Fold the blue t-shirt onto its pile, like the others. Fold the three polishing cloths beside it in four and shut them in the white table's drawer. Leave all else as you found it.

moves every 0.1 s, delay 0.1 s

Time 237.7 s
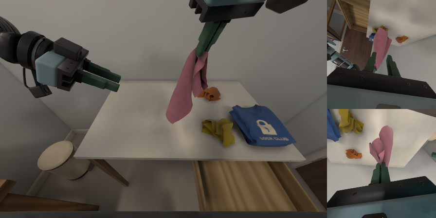C546 R520529323488592537406502465002e597506282 L469544314583554516483497598030e364536261 E500546

R499498500499516504500 L497508493501496491500
R498499500499516505500 L497508493502495491500
R498499500500516505500 L497508493503495492500
R498499500500517505500 L498508493503495492500
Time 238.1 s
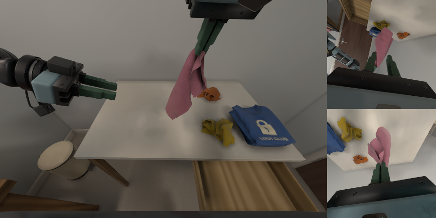C546 R520528323492592538401495490002e594504282 L467548311589542521477499597030e359541252 E500546

R498499500500517505500e496492496 L498508493503495491500
R498498500500516505500 L498509493503495491500
R498498500500516505500 L498509493503495491500
R499499500500516505500 L499508493503495491500
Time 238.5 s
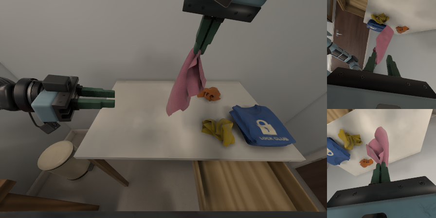C546 R519528323495592540402488516002e593501281 L466551308591528530470498595030e356545244 E500546

R499500500500516505500 L499509493502495491500
R498500500500517505500 L499509492502495491500
R498500500500516505500 L499509493503495492500
R499499500500513504500 L500507495502496494500
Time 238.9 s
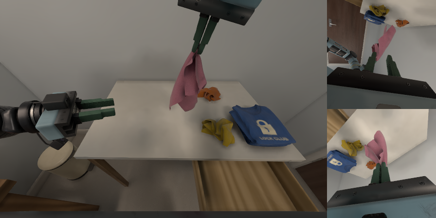C546 R518528323498591541410481540002e590499281 L465555305592514538462499593030e354549237 E500546

R499499500500509503500 L500506497501497495500
hold
R500500500500501500500
hold
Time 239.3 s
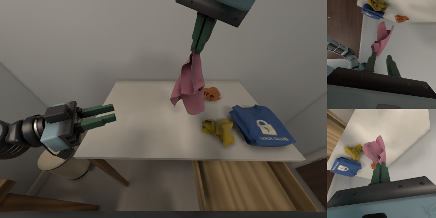C546 R517527323500591541418477552002e589499281 L465558303590507542458501591030e353551234 E500546

hold
hold
hold
hold
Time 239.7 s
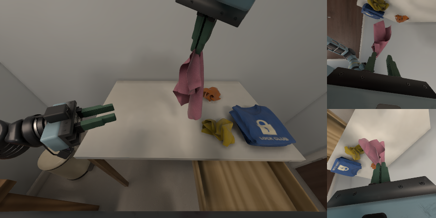C546 R518527323500591541418477552002e589499281 L465558303591506542458500591030e353551234 E500546

hold
hold
hold
hold
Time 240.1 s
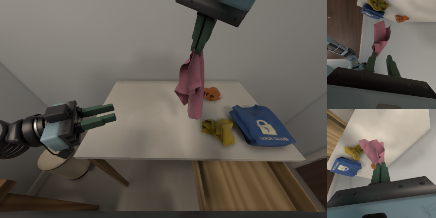C546 R518527323500591541418477552002e589499281 L465558303591506542458500591030e353551234 E500546

hold
hold
hold
hold
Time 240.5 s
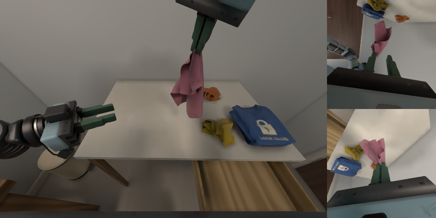C546 R518527323500591541418477552002e589499281 L465558303591506542458500591030e353551234 E500546

hold
hold
hold
hold
